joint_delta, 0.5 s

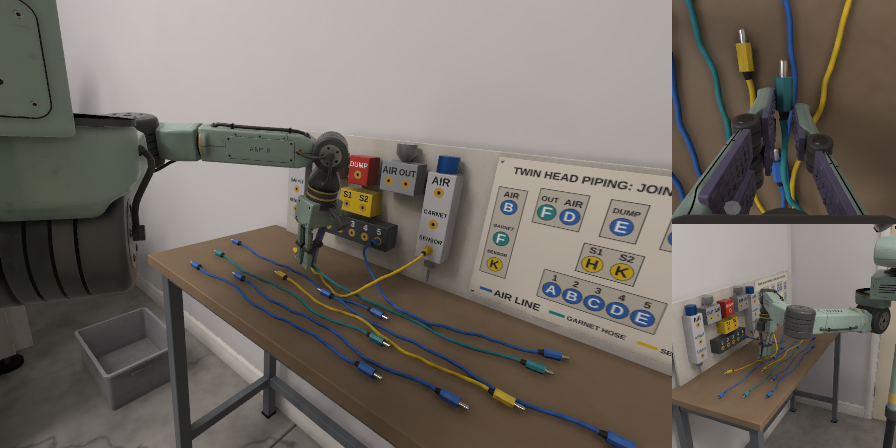R joints -66 99 85 117 -91 -98 -133, 663 99 63, 4 20 -98, 99 -14 1, 13. Torso joints 619. Base. Camera 166 -353 353, 76 58 -29, 63 -77 8

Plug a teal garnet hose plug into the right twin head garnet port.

R537570421593425514655487
